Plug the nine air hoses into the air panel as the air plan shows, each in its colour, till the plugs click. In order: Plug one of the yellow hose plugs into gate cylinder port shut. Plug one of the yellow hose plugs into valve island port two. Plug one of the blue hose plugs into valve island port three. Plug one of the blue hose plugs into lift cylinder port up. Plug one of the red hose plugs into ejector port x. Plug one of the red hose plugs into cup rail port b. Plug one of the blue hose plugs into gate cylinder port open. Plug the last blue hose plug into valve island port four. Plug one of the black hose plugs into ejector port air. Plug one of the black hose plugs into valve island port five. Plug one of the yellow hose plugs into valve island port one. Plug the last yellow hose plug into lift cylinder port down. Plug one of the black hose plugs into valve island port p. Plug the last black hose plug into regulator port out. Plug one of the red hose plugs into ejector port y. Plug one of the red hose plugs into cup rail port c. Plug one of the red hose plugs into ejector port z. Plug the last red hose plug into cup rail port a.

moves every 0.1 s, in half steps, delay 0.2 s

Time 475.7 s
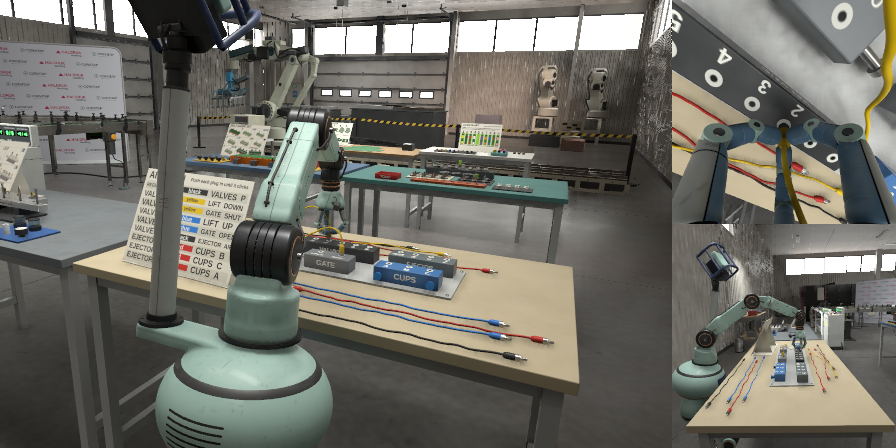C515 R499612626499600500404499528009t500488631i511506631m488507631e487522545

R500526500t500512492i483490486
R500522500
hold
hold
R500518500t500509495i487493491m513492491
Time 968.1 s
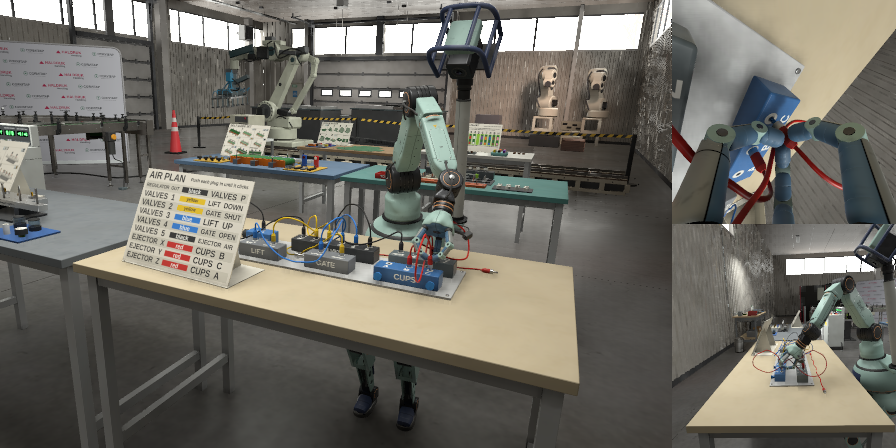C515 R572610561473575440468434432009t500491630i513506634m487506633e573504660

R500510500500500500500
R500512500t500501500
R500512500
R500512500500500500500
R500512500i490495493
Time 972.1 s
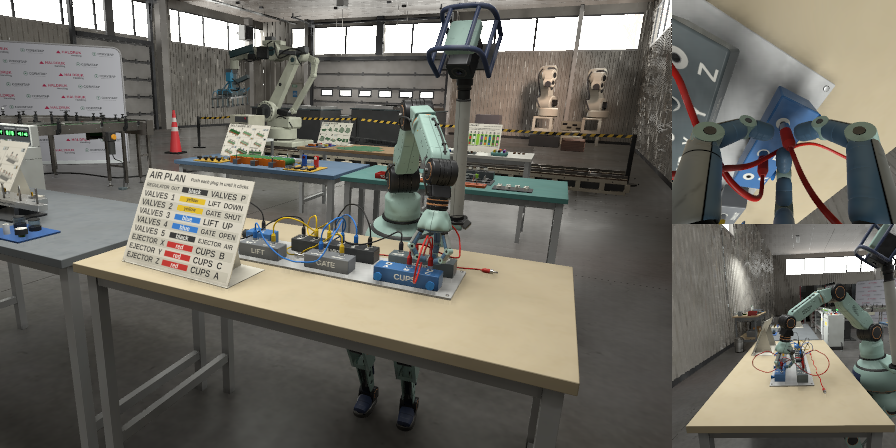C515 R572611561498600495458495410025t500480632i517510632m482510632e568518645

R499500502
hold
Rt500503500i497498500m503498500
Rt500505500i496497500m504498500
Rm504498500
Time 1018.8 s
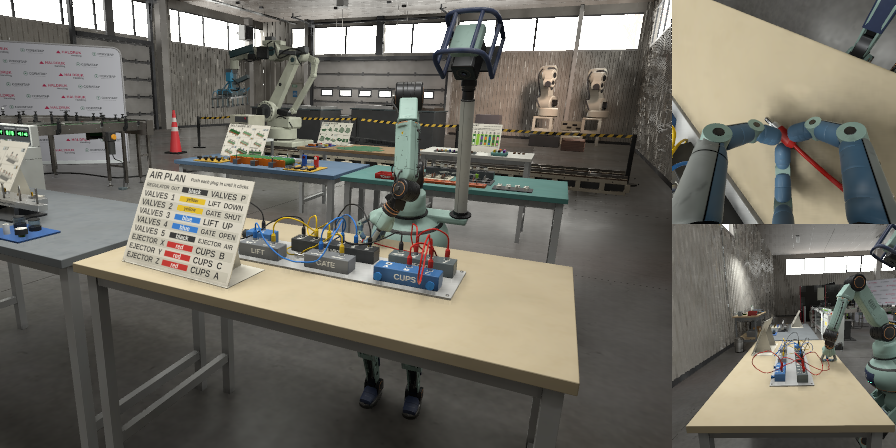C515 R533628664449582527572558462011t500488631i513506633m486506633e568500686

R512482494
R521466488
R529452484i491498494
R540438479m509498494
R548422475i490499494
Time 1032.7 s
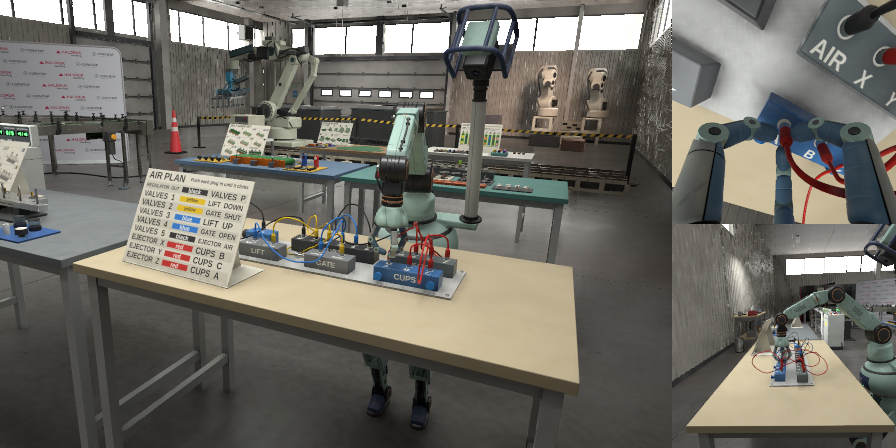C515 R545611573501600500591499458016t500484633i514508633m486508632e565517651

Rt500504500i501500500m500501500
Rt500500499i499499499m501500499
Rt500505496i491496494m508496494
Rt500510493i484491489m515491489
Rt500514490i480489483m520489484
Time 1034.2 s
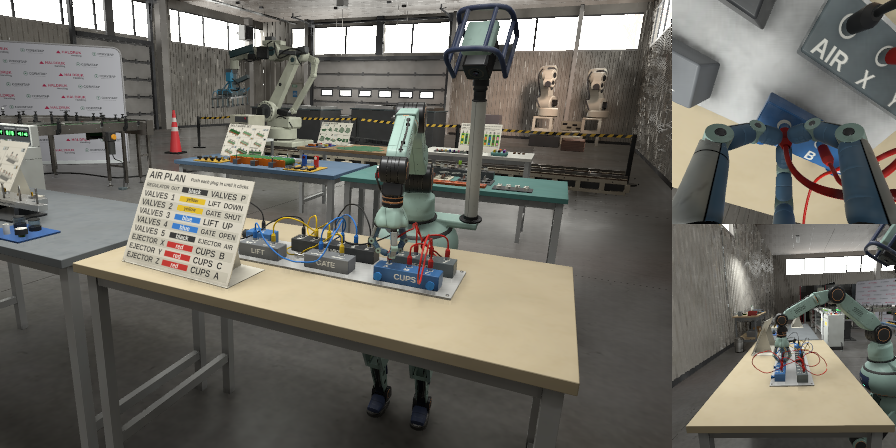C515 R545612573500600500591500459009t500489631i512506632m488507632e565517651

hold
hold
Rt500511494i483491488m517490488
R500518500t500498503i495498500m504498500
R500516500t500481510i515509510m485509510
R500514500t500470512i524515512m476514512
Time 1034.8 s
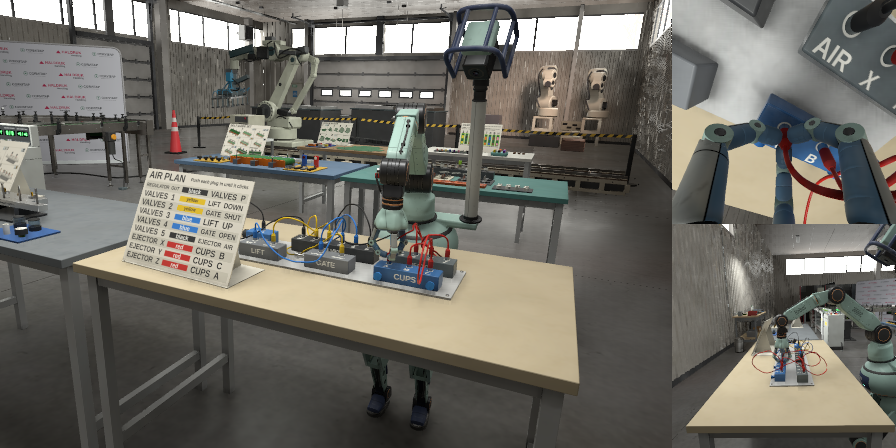C515 R544613573500600500591500459009t500489632i512506632m488506632e565517650

R500504500t500472508i527517510m473516510
R502492501t500485503i515509504m485509504
R502478501t500494501i508505501m491505502
R501458498t500499500m497502500
R500434500m500500499
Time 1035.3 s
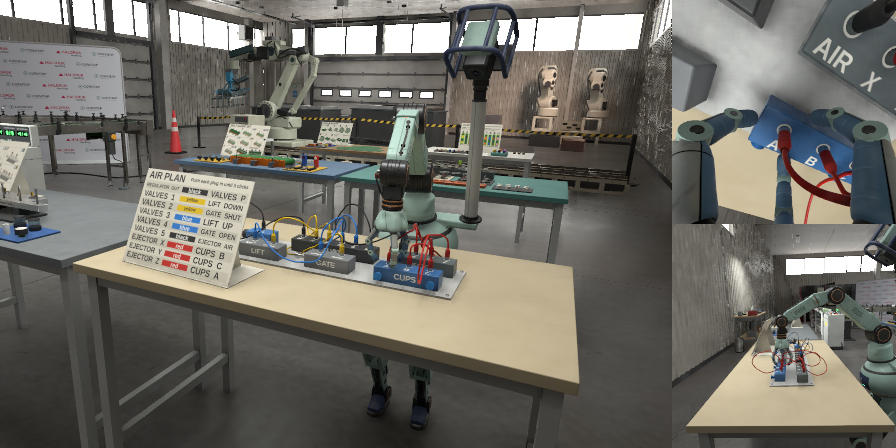C515 R545613573500600501591500458068t500458644i537521644m463521644e565517651

R500414503t500501500m502499499
R502394504500498500500i499499500
R509382509500494503500i498499499
R521378525504488505500
R535384547504482508500
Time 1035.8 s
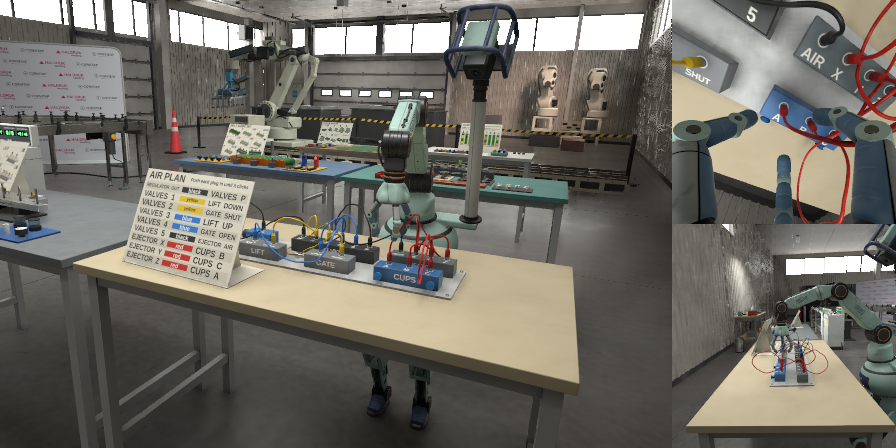C515 R545588574499600500592501460068t500459643i538522644m464521643e567510657

R549402568505478511500i499499500
R562422585505476511500
R571444596505476511500
R573458600503474512500
R575462604505474514500
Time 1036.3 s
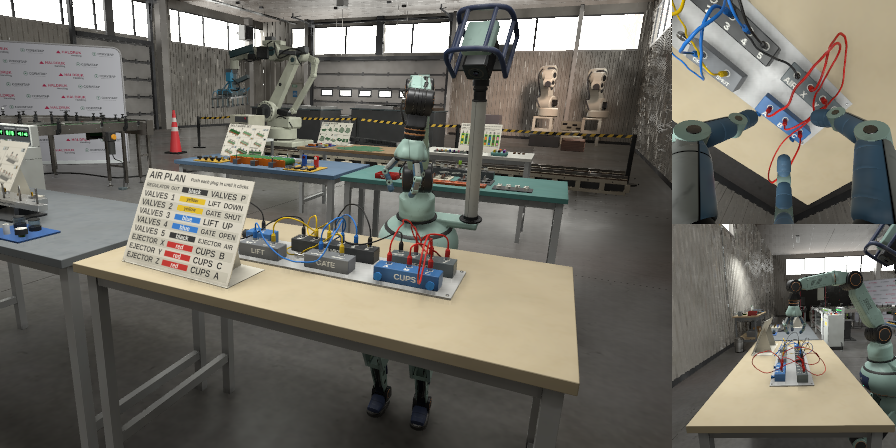C515 R559564593490599501597511479067t500459644i536521643m464521643e576494678

R576466602505474511500
R576468602503476510500
R572472599503480510500
R564482589501484508500
R554494572502488504500
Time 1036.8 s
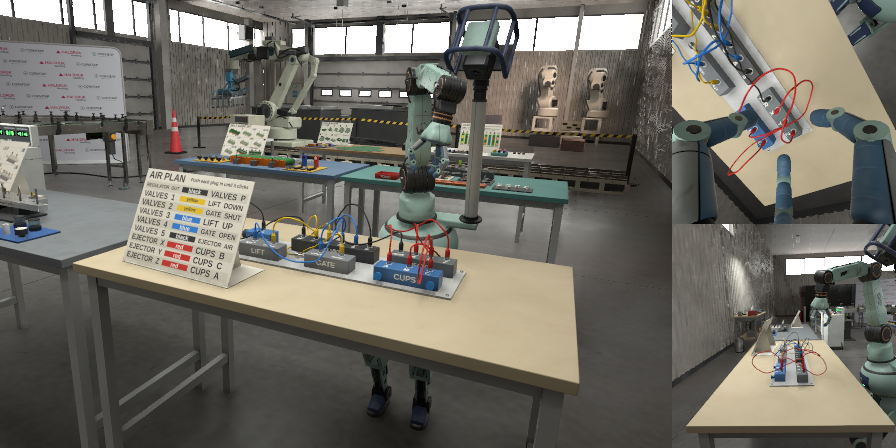C515 R579554621478597499597522502066t500459644i536520643m464521643e579485707

R538508550503492502500
R522520531
R512516514
R504506505
hold
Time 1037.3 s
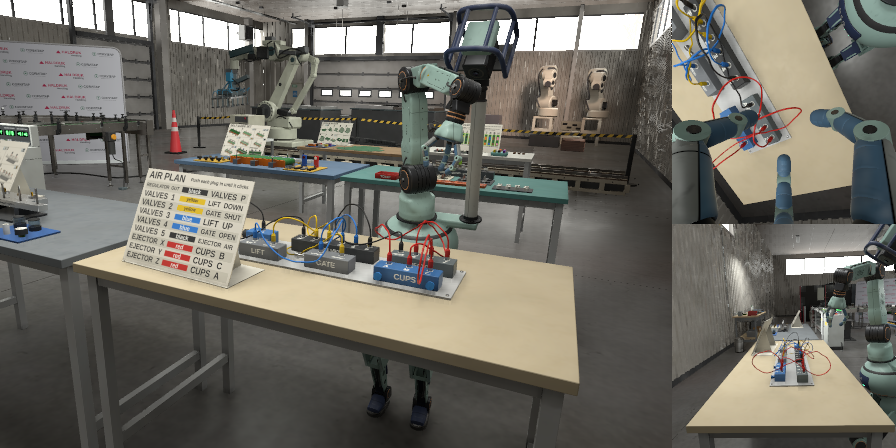C515 R588556633475597498596525508066t500459644i536520643m464521643e576484716

hold
hold
hold
Rt500495503i504503503m496502503
Rt500483503i514509503m486508503
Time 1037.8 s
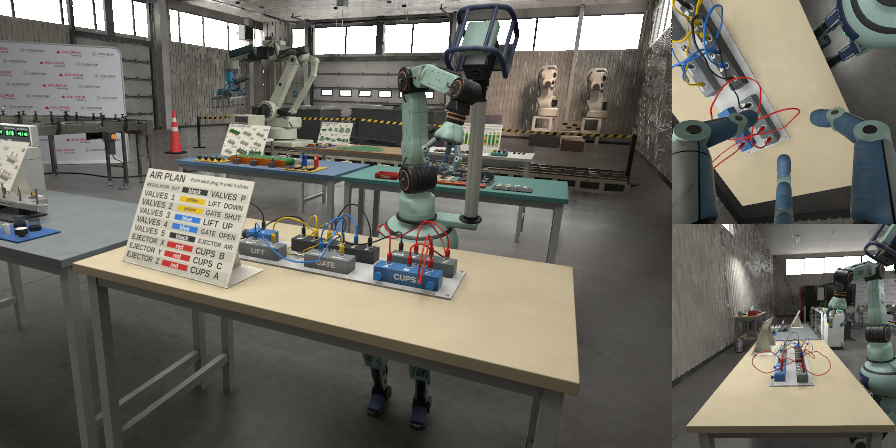C515 R588556634475597498596525508066t500459644i536520643m464521643e576484716

Rt500472503i524514503m476514503
Rt500465501i530517501m470518501
Rt500476500i523513500m477513500
Rt500487499
Rt500495499
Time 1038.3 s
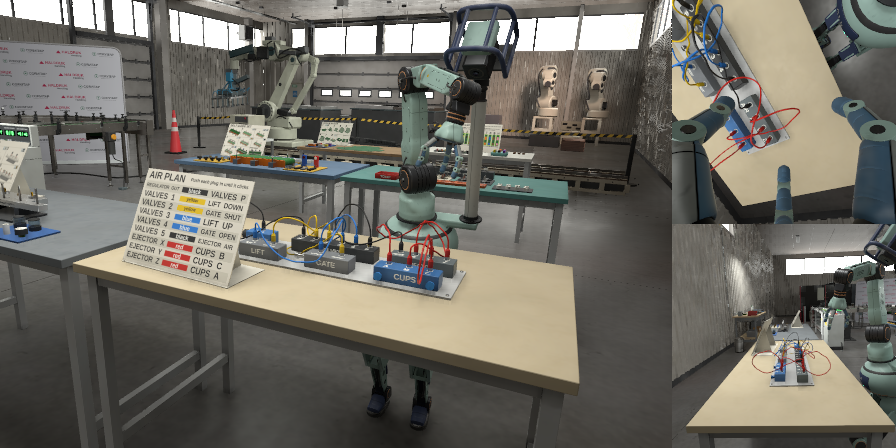C515 R588556634475597498596525508132t500425648i563537648m436537648e576484716

hold
Rt500500499
Rt500501500
hold
hold
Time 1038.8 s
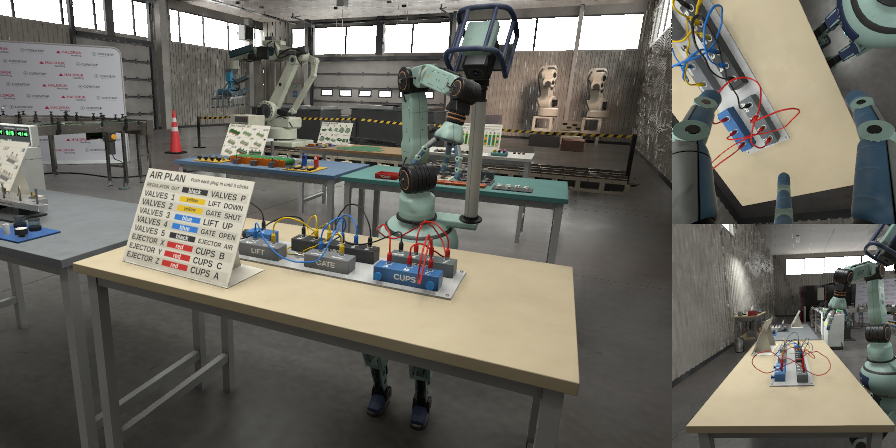C515 R588556634475597498596525508142t500418646i571541647m429541647e576484716

hold
hold
hold
hold
hold
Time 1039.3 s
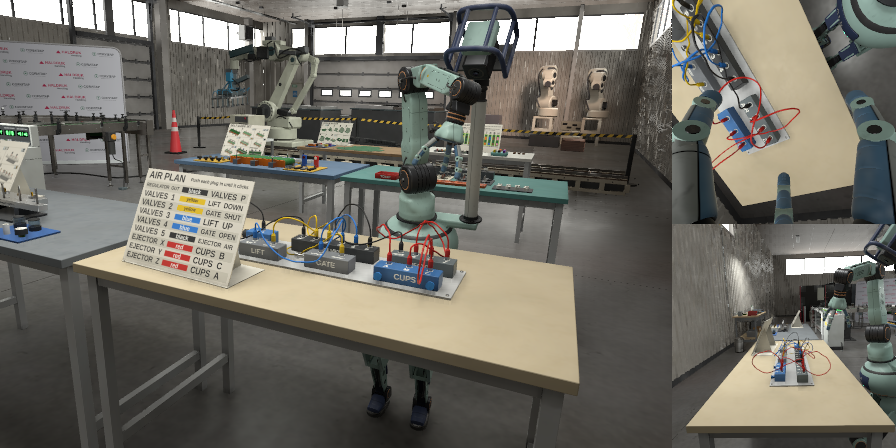C515 R588556634475597498596525508142t500418647i571541647m429541647e576484716

hold
hold
hold
hold
hold
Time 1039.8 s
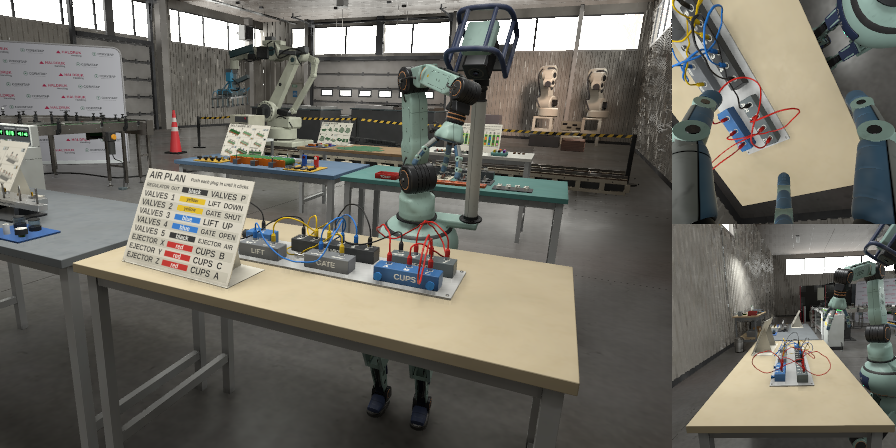C515 R588556634475597498596525508142t500418647i571541647m429541647e576484716

done
